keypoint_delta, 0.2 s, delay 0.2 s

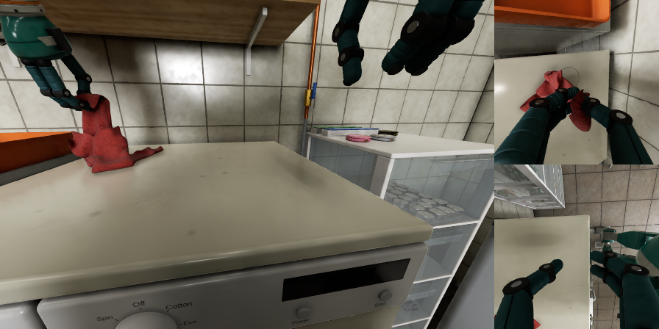R 124 -45 180, 0 100 1, 17 0 -99, 40, tips 0 -29 146, 12 28 146, -12 28 146. L -368 -17 390, -7 89 46, 0 -46 89, 0, tips 0 10 146, 12 -4 147, -12 -4 146. Base. Head -10 18. Camera 119, 0 31 95, 100 0 0

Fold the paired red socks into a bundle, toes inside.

R500500500501500496499500504t500500500i500500500m500500500 L510444458498490514500497508t500471483i500524487m500520489
